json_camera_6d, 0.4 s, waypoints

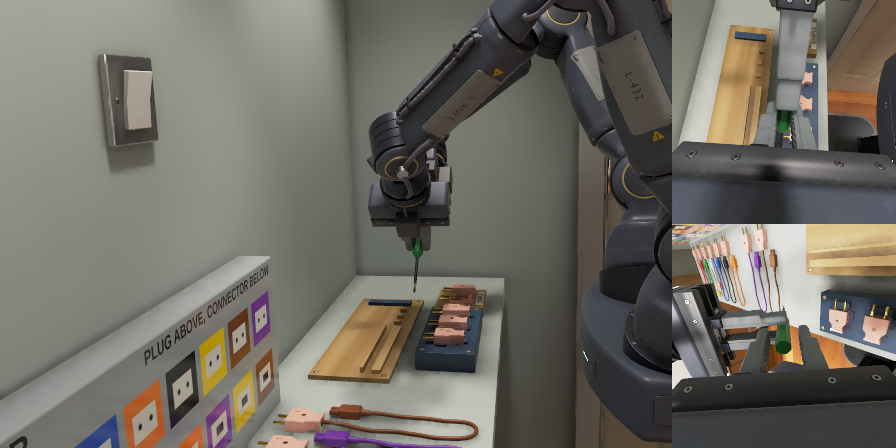R 132 8 1097, -13 82 -56, 21 57 79, 32. L 126 27 1076, 21 57 80, 97 -1 -25, 14. Base. Camera 417, -5 -98 -18
{"right": {"position": [0.132, 0.008, 1.097], "rotation": [-0.969, 0.009, 0.245, 0.206, 0.572, 0.794], "gripper": 0.032}, "left": {"position": [0.126, 0.027, 1.076], "rotation": [0.139, -0.823, 0.551, 0.967, -0.006, -0.253], "gripper": 0.014}, "base": [0.000, 0.000, 0.000]}

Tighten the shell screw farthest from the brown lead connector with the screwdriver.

{"right": {"position": [0.131, 0.008, 1.097], "rotation": [-0.969, 0.007, 0.245, 0.205, 0.572, 0.794], "gripper": 0.000}, "left": {"position": [0.126, 0.027, 1.076], "rotation": [0.139, -0.823, 0.550, 0.967, -0.006, -0.253], "gripper": 0.030}, "base": [0.000, 0.000, 0.000]}
